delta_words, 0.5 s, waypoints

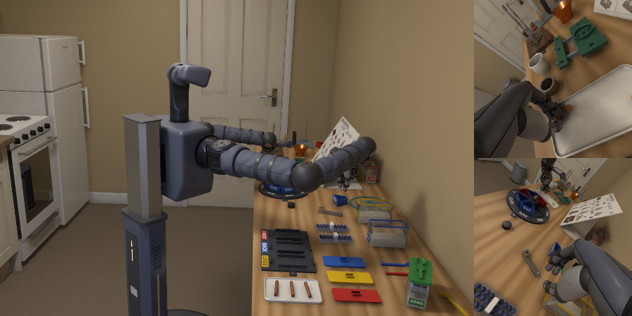R 424 591 1591, -3 100 6, -9 -6 99, 15, tips 15 32 124, 23 62 126, 7 62 125, -10 40 66, -22 39 59. L 185 724 2152, 0 100 4, -4 4 -100, 5, tips 15 -35 125, 24 -55 126, 6 -56 125, -10 -40 62, -21 -39 56. Base. Camera 744, 1 29 96, 100 -3 0

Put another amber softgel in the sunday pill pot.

R right 0 open 1i500500500m500500500r500500500l500500500 L up 44 near 10 cw 1 close 5t500494499i499504499m500504499r500499498l500499499 B500500500
